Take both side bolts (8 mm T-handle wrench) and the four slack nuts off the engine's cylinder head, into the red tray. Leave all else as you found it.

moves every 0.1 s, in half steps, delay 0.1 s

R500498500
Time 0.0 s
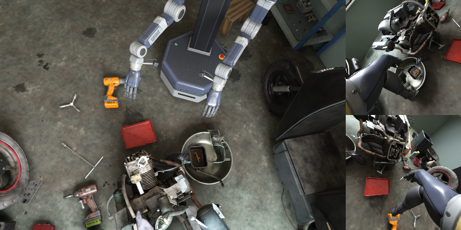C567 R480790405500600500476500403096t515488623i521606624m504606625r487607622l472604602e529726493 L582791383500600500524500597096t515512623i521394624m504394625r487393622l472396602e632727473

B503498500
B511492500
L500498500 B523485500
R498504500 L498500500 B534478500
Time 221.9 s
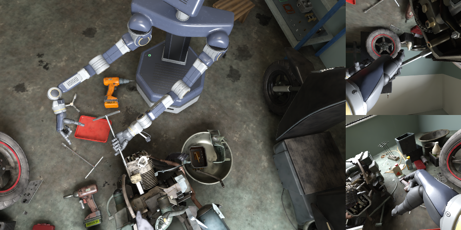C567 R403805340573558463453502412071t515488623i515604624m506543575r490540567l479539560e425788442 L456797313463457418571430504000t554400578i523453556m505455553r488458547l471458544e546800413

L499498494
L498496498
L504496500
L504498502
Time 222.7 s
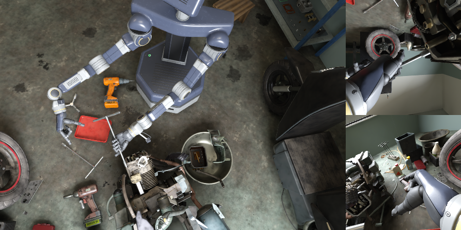C567 R403805339573558463453503412071t515488623i515604624m506543575r490540567l479539560e425788441 L456797312463457418571430504000t554400578i523453556m505455553r488458547l471458544e547799411

hold
hold
hold
hold
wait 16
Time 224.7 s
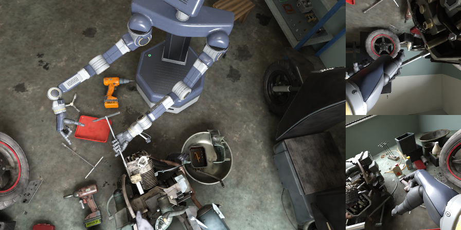C567 R403805339573558463453503412071t515488623i515604624m506543575r490540567l479539560e425788441 L456798312463457418571430504000t554400578i523453556m505455553r488458547l471458544e547799411

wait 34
L500500502496502498500
L499506506490502495500
L499508508489500495500
L499510508487500494500
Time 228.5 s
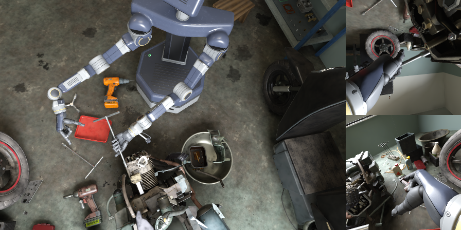C567 R403805339573558463453502412071t515488623i515604624m506543575r490540567l479539560e425788441 L456799313461454420570428507000t554400578i523453556m505455553r488458547l471458544e549799409

L499508508487500494500
L501506506490500495500
L500502504494502497500
L500498504
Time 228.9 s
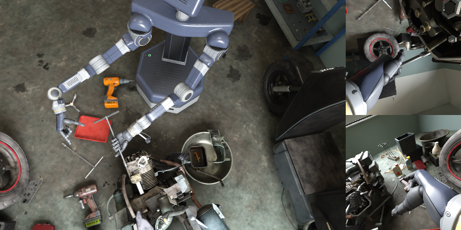C567 R403805339573558463453503412071t515488623i515604624m506543575r490540567l479539560e425788441 L455800314460449424567427514000t554400578i522453556m505455553r488458547l471458544e550799408

hold
L502494504
L500494504
L500494504
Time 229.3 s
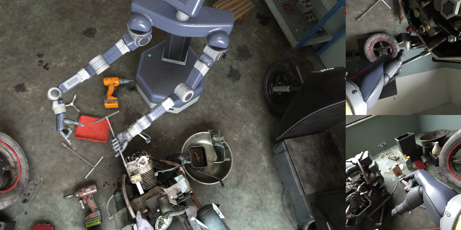C567 R403805339573558463453503412071t515488623i515604624m506543575r490540567l479539560e425788441 L455800315459448425566427514000t554400578i523453556m505455553r488458547l471458544e551799408

L500494504
hold
hold
hold
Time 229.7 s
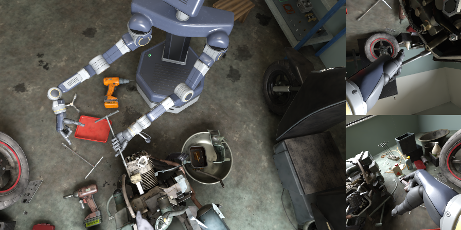C567 R403805339573558463453503412071t515488623i515604624m506543575r490540567l479539560e425788441 L455800315459448425567427514000t554400578i523453556m505455553r488458547l471458544e551799408

hold
hold
hold
hold
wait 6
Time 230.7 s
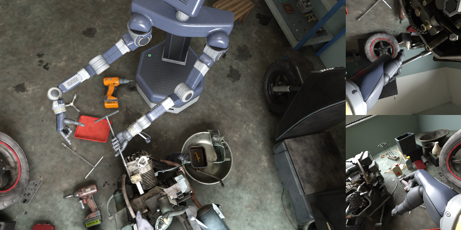C567 R403805339573558463453503412071t515488623i515604624m506543575r490540567l479539560e425788441 L455800315459448425567427514000t554400578i523453556m505455553r488458547l471458544e551799408

hold
hold
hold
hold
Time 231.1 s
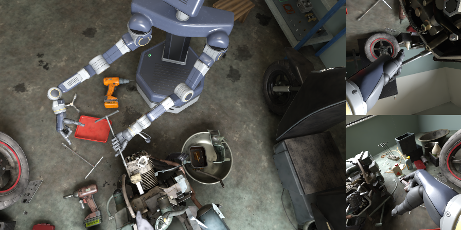C567 R403805339573558463453503412071t515488623i515604624m506543575r490540567l479539560e425788441 L455800315459448425567427514000t554400578i523453556m505455553r488458547l471458544e551799408

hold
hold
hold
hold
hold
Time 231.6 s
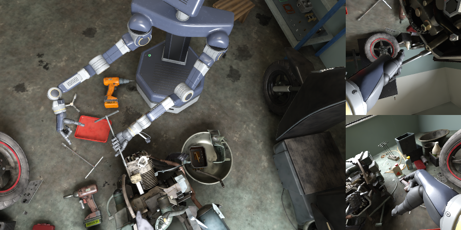C567 R403805339573558463453503412071t515488623i515604624m506543575r490540567l479539560e425788441 L455800315459448425567427514000t554400578i523453556m505455553r488458547l471458544e551799408

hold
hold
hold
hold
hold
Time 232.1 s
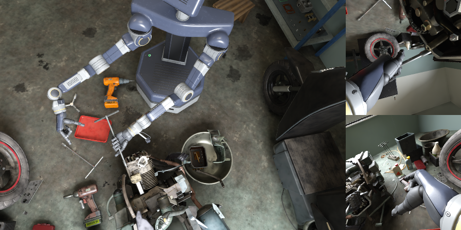C567 R403805339573558463453503412071t515488623i515604624m506543575r490540567l479539560e425788441 L455800315459448425567427514000t554400578i523453556m505455553r488458547l471458544e551799408

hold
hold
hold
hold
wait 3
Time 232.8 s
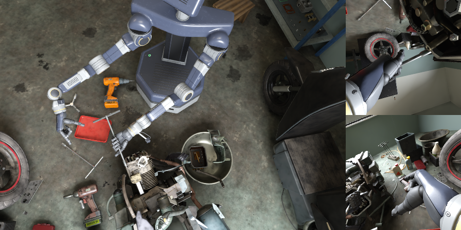C567 R403805339573558463453503412071t515488623i515604624m506543575r490540567l479539560e425788441 L455800315459448425567427514000t554400578i523453556m505455553r488458547l471458544e551799408

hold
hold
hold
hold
